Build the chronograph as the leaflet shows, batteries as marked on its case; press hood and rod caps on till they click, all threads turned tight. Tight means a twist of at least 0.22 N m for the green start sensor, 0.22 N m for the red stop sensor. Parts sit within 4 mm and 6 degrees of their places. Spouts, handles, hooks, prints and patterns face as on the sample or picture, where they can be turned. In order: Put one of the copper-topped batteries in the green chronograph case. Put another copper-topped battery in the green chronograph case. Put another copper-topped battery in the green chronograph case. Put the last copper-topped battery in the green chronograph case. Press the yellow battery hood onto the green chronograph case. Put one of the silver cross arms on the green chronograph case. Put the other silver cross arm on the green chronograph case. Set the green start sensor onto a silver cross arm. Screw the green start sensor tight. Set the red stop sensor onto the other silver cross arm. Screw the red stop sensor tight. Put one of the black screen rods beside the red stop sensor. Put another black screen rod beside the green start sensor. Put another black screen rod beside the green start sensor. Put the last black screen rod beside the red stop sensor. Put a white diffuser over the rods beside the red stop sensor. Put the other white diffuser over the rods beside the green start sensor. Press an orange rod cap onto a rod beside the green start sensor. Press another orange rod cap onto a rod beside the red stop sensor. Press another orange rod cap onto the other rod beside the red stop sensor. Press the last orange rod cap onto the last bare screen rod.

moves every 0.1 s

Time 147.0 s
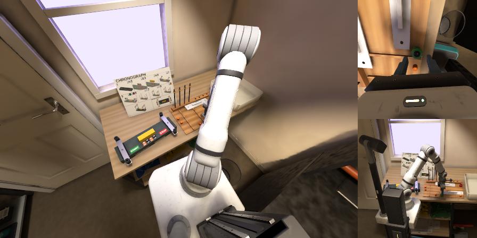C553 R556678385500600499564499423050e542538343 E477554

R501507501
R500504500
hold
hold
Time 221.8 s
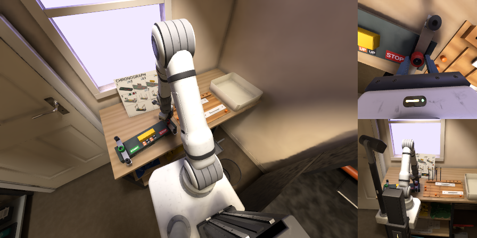C553 R481674373500600500536500593042e496532335 E477554

R500500499500445500500
R500500500500445500500
R500499500500445500500
R500500500500446500500
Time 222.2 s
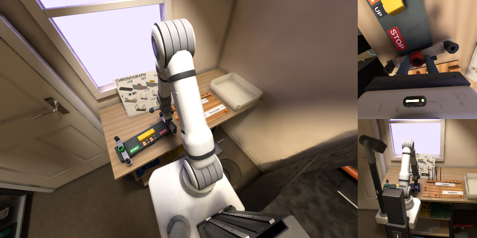C553 R481674373500600500456500590042e496532335 E477554

R500500500500446500500
R500500500500445500500
R501499500500445500500
R501499500500445500500
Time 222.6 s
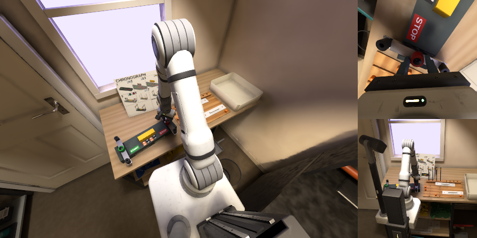C553 R481674373500600500405500530042e496532335 E477554

R500500500500449500500
R500500500500468500500
hold
hold
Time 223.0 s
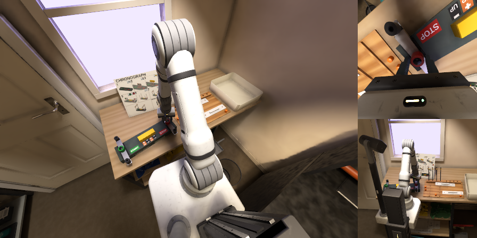C553 R481674373500600500400500491042e496532335 E477554

R500500500500500500460
R500500500500500500460
R500500500500500500460
R500500500500500500465
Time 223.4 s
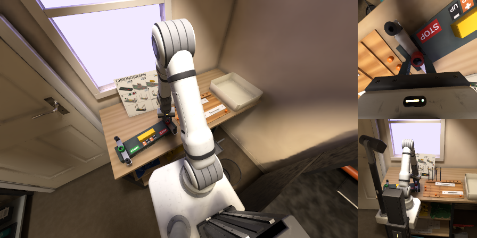C553 R481674373500600500400500491034e496532335 E477554

R500500500500504500500
R500500500500523500500
R500500500500543500500
R500500500500553500500
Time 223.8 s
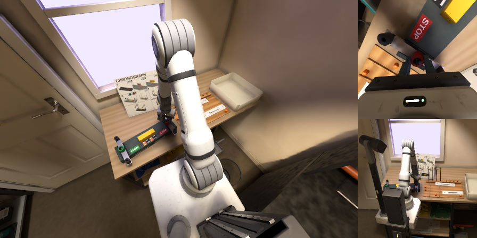C553 R481675373500600500403500524034e496532335 E477554

R500500500500554500500
R500500500500554500500
R500500500500555500500
R500500500500555500500
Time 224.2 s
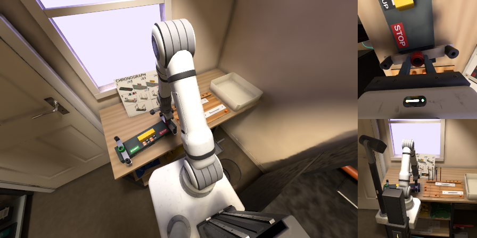C553 R481675373500600500460500591034e496532335 E477554

R500499500500555500500
R500499500500555500500
R500499500500555500500
R500499500500555500500
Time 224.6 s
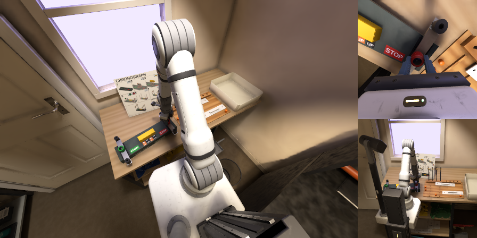C553 R481675373500600500539500592034e496532335 E477554

R500499500500554500500
R500499500500554500500
R500499500500555500500
R500499500500555500500
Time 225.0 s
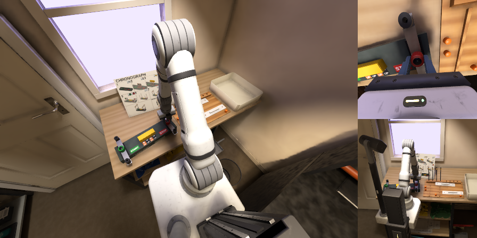C553 R481675373500600500594500535034e496532335 E477554

R500499500500555500500
R500499500500555500500
R500499500500555500500
R500499500500554500500
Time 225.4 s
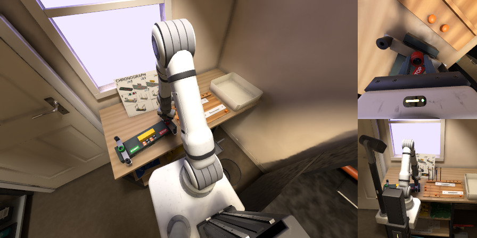C553 R481675373500600500590500456034e496532335 E477554

R500499500500554500500
R500499500500555500500
R500499500500555500500
R500499500500555500500
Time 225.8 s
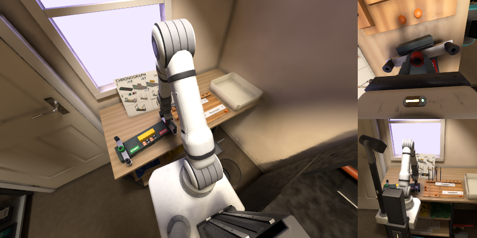C553 R481675373500600500539500408034e496532335 E477554

R500499500500555500500
R500499500500555500500
R500499500500554500500
R500499500500554500500
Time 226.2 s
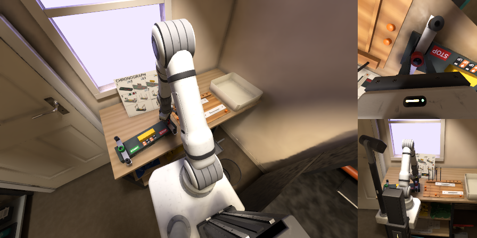C553 R481675373500600500460500408034e496533335 E477554

R500499500500551500500
R500499500500533500500
hold
hold
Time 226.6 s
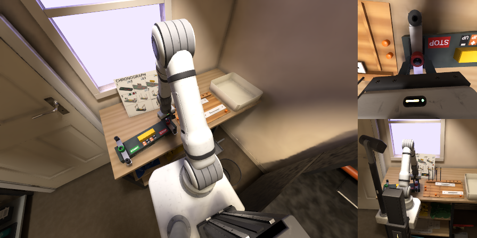C553 R481675373500600500421500438034e496533335 E477554

hold
R500499500500500500510
R500499500500500500508
hold
hold
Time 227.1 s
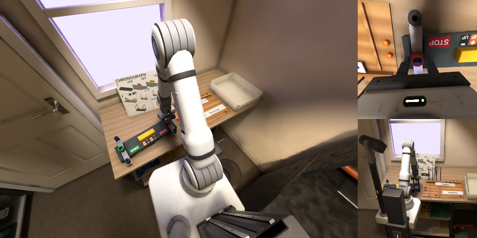C553 R481675373500600500421500438042e496532335 E477554

R500499499500488500500
R500499499500466500500
R500500500500451500500
R500500500500446500500
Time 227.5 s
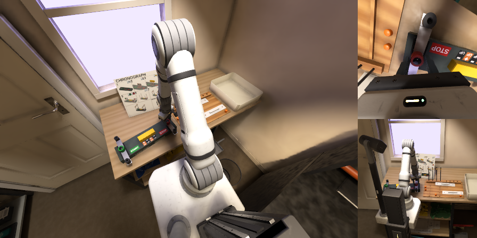C553 R481674373500600500454500411042e496532335 E477554

R500500500499445500500
R500500500499445500500
R500500500500446500500
R500500500500446500500
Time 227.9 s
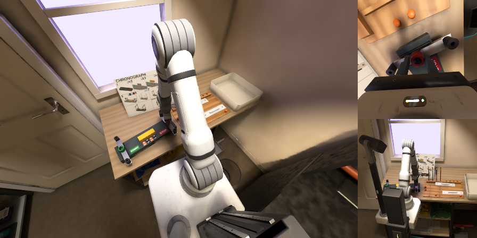C553 R481675373500600500523500403042e496532335 E477554

R500500500500445500500
R500500500500445500500
R501500499500445500500
R500499499500446500500
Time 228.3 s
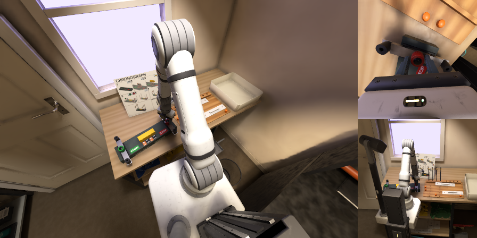C553 R481675373500600500591500460042e496532335 E477554

R500499500500446500500
R500500501499445500500
R500500500499445500500
R500500500500446500500
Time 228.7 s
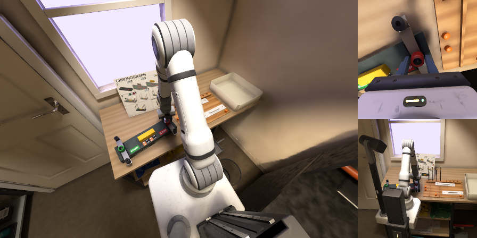C553 R481675373500600500592500539042e496533335 E477554

R500500499500446500500
R500500500500445500500
R500500500500445500500
R500499500500445500500
